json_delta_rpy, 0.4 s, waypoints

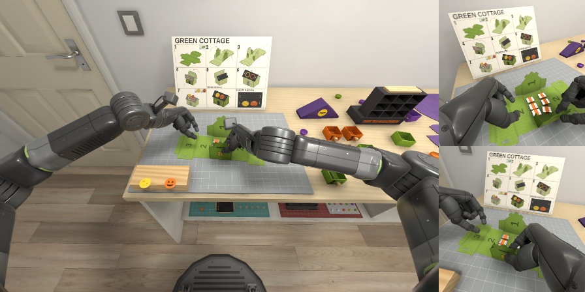R 463 -18 74, 10 52 -85, 99 -15 3, 0, tips 15 35 124, 17 49 125, 7 45 63, -10 43 56, -22 41 51. L 517 84 90, -5 -53 -85, -99 10 0, 9, tips 15 -29 124, 15 -64 125, 7 -43 74, -10 -40 66, -22 -39 59. Base. Head 0 45. Camera 108 1 492, 65 0 -76, 0 -100 0

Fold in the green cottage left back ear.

{"right": {"position": {"x": -1.7, "y": -10.8, "z": 16.3}, "rotation": {"roll": -0.1, "pitch": 0.0, "yaw": 0.0}, "grip": 0.16, "thumb": {"thumb_x": 0.0, "thumb_y": -10.3, "thumb_z": -0.2}, "index": {"index_x": -2.5, "index_y": 19.2, "index_z": 1.5}, "middle": {"middle_x": 0.0, "middle_y": -1.0, "middle_z": 6.0}, "ring": {"ring_x": 0.0, "ring_y": -2.6, "ring_z": 4.6}, "little": {"little_x": 0.5, "little_y": -2.1, "little_z": 4.1}}, "left": {"position": {"x": 86.3, "y": -13.6, "z": -8.9}, "rotation": {"roll": 0.0, "pitch": -0.1, "yaw": 0.1}, "grip": 0.09, "thumb": {"thumb_x": 0.0, "thumb_y": -0.1, "thumb_z": 0.0}, "index": {"index_x": -0.1, "index_y": -0.5, "index_z": 0.0}, "middle": {"middle_x": -0.1, "middle_y": -0.5, "middle_z": -0.2}, "ring": {"ring_x": 0.0, "ring_y": -0.1, "ring_z": 0.1}, "little": {"little_x": 0.2, "little_y": 0.1, "little_z": -0.1}}, "base": {"forward": 0.0, "left": 0.1, "turn_left": 0.0}, "head": {"pan": 0.1, "tilt": 0.0}}
